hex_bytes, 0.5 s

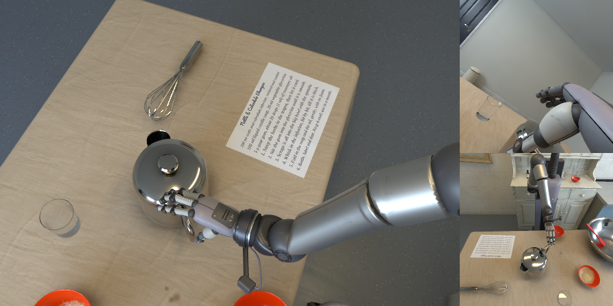R -63 750 247, -65 75 11, -65 -63 43, 81, tips 13 -10 103, 18 89 104, 3 90 105, -11 90 102. Camera 1692, 3 89 46, 100 -3 0

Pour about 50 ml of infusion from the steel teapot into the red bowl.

8466F79599DA77A552000800800800800800800800800800800800800
